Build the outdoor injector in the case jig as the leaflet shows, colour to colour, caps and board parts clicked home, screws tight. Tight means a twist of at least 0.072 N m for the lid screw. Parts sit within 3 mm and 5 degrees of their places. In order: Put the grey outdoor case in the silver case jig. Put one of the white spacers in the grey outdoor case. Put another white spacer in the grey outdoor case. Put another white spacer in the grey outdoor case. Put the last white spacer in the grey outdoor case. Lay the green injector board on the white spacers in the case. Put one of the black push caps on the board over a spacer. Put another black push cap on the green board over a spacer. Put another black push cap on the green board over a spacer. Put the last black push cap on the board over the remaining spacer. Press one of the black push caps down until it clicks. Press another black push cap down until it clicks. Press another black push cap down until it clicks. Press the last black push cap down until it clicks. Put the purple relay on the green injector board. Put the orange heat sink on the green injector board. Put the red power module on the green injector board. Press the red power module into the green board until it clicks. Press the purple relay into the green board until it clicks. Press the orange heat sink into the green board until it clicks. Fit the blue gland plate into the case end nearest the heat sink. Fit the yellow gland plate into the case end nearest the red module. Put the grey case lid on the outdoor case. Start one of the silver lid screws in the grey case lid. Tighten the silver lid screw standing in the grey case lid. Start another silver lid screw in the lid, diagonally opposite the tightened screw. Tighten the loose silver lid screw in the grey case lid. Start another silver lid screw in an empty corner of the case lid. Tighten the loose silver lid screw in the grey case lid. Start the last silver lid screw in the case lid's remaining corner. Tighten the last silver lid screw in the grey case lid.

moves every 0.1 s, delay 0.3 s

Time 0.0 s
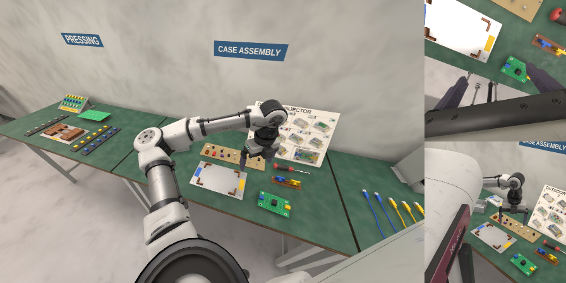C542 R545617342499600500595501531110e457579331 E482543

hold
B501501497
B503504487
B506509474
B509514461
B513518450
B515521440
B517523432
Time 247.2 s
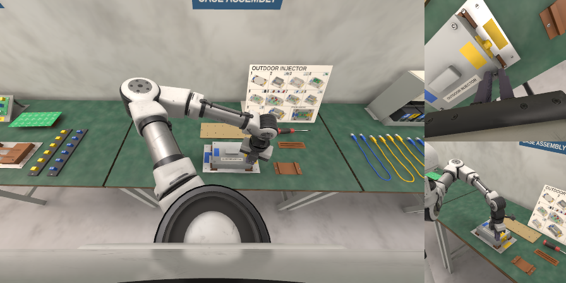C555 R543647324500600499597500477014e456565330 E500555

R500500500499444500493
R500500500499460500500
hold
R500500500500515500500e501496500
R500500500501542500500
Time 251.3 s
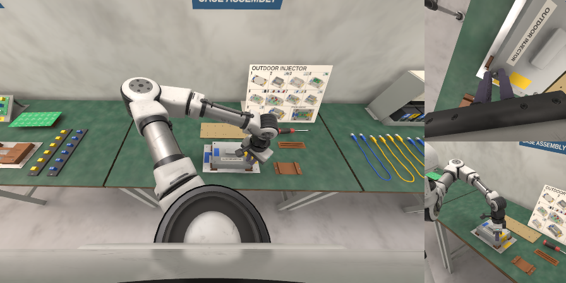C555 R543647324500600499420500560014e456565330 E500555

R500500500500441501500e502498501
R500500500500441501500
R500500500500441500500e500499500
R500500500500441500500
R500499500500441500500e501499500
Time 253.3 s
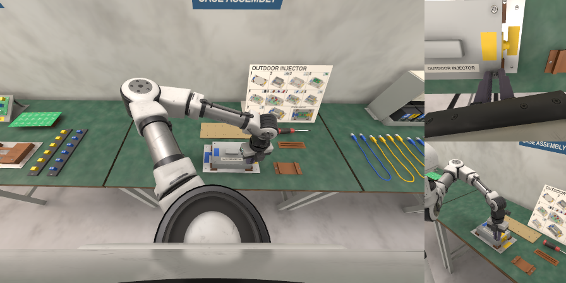C555 R543647324499600499592501539014e456565330 E500555

R500500500500515500500
R500500500500542499500e500500499
R500500500500556499500
R500500500500559500500e500498500
R500500500500559500497
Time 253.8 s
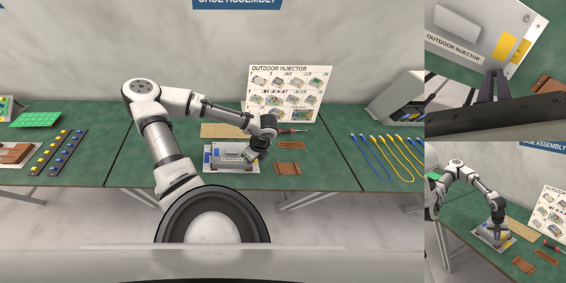C555 R543647324500600499589501546008e456566330 E500555

R500500500500559500500e500498500
R500500500500559500500
R500500500501559500500e499498500
R500500500501559499500
R500500500500559499500e499499499
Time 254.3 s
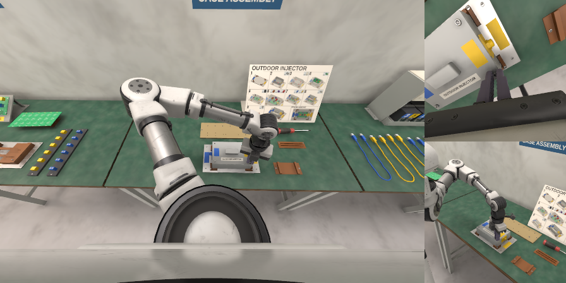C555 R543647324500600499585500447007e456565330 E500555

R500500500500559500500
R500500500500559500500e500498500
R500500500500559500500
R500500500500559500500e502499501
R500500500501559500500
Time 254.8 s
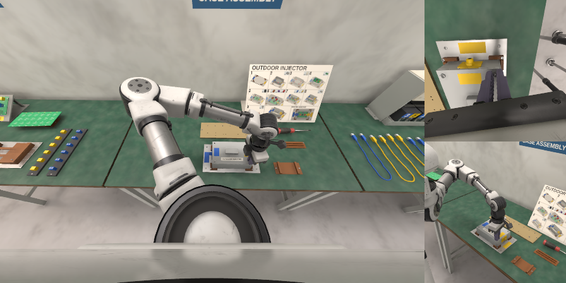C555 R543646324500600499486499401007e456565329 E500555

R500500499501559499500e501500500
R500500499500559499500
R500500500500559500500e500498500
R500500500500559500500
R500500500500559500500e500498500
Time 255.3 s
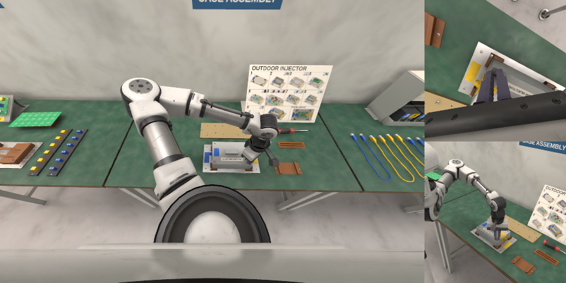C555 R543647324500600499411500453007e456566330 E500555

R500500500500559500500
R500500499500559500500e499498500
R500500500500559499500
R500500500500556499506e499499499
R500500500500540500500
